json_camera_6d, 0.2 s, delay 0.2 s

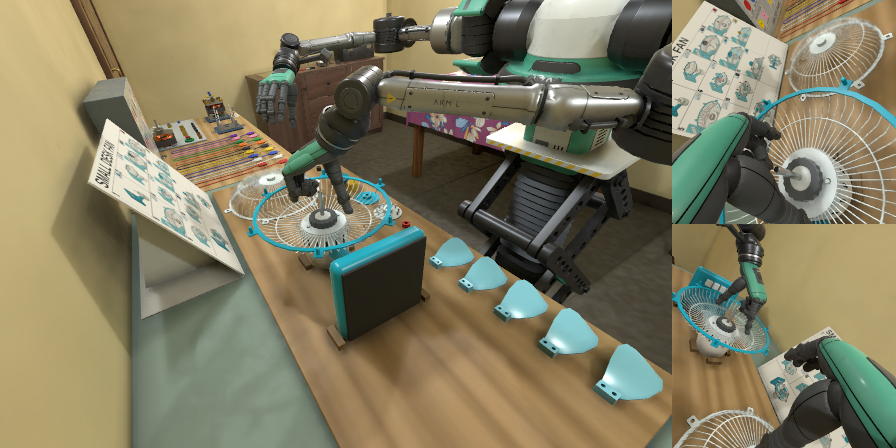R -121 -247 745, 2 98 18, -16 18 -97, 96, tips 15 -12 123, 21 106 124, 4 106 125, -13 107 122, -28 104 102. L -31 -40 562, 10 82 57, 87 21 -45, 71, tips 15 12 123, 15 -104 124, 6 -44 76, -10 -40 66, -21 -39 60. Base. Camera 1246, -9 -82 -57
{"right": {"position": [-0.121, -0.247, 0.745], "rotation": [0.986, 0.006, -0.165, -0.164, 0.182, -0.970], "gripper": 0.096, "thumb": [0.015, -0.012, 0.123], "index": [0.021, 0.106, 0.124], "middle": [0.004, 0.106, 0.125], "ring": [-0.013, 0.107, 0.122], "little": [-0.028, 0.104, 0.102]}, "left": {"position": [-0.031, -0.040, 0.562], "rotation": [0.488, -0.539, 0.686, 0.867, 0.209, -0.452], "gripper": 0.071, "thumb": [0.015, 0.012, 0.123], "index": [0.015, -0.104, 0.124], "middle": [0.006, -0.044, 0.076], "ring": [-0.010, -0.040, 0.066], "little": [-0.021, -0.039, 0.060]}, "base": [0.000, 0.000, 0.000]}

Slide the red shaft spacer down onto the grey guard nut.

{"right": {"position": [-0.121, -0.247, 0.745], "rotation": [0.986, 0.006, -0.165, -0.163, 0.182, -0.970], "gripper": 0.096, "thumb": [0.015, -0.012, 0.123], "index": [0.021, 0.106, 0.124], "middle": [0.004, 0.106, 0.125], "ring": [-0.013, 0.107, 0.122], "little": [-0.028, 0.104, 0.102]}, "left": {"position": [-0.008, -0.081, 0.544], "rotation": [0.333, -0.588, 0.737, 0.937, 0.118, -0.329], "gripper": 0.048, "thumb": [0.015, -0.005, 0.123], "index": [0.015, -0.091, 0.126], "middle": [0.006, -0.044, 0.075], "ring": [-0.010, -0.040, 0.066], "little": [-0.021, -0.039, 0.060]}, "base": [0.000, 0.000, 0.000]}
